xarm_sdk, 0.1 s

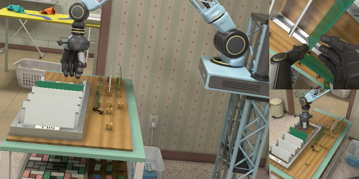R 767 173 178, -4 15 -99, 68 -72 -14, 27, tips 0 -26 176, 30 24 178, 0 24 178, -30 24 178. Camera 424 1785 679, 3 -95 -32, -99 -8 13
arm.set_servo_cartesian([767.4, 172.8, 178.3, -172.0, -4.3, 42.6])
arm.set_gripper_position(149)
arm.move_thumb(0.0, -26.0, 176.1)
arm.move_index(30.3, 23.7, 178.1)
arm.move_middle(0.0, 24.0, 178.2)
arm.move_ring(-30.3, 23.9, 178.3)

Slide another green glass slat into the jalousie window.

arm.set_servo_cartesian([749.0, 150.3, 178.0, -174.5, -4.1, 52.8])
arm.set_gripper_position(151)
arm.move_thumb(0.0, -26.4, 176.1)
arm.move_index(30.3, 24.0, 178.5)
arm.move_middle(0.0, 24.1, 178.2)
arm.move_ring(-30.3, 23.6, 178.4)
